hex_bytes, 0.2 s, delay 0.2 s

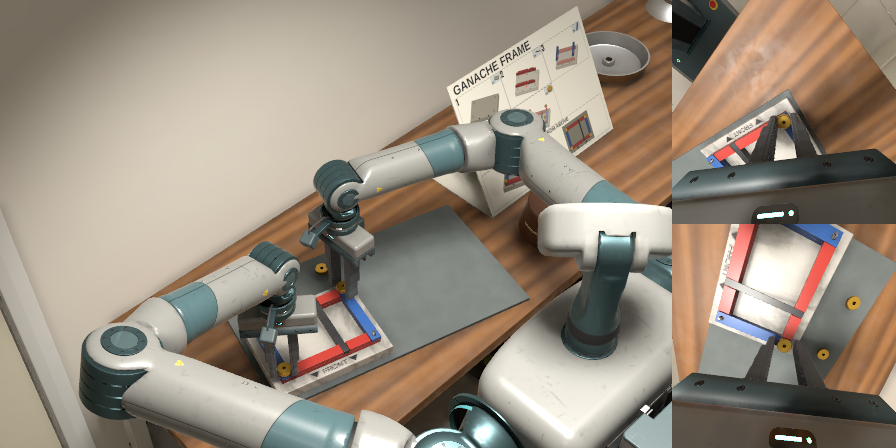R -32 1349 1177, 0 100 0, -67 0 74, 35. L -137 1349 988, 0 100 0, -100 0 -7, 25. Base. Camera 1413, -2 71 70, 100 3 0

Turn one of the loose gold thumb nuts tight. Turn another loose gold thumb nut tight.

7FD808800800800800BA2800800800800800800BA4800800800
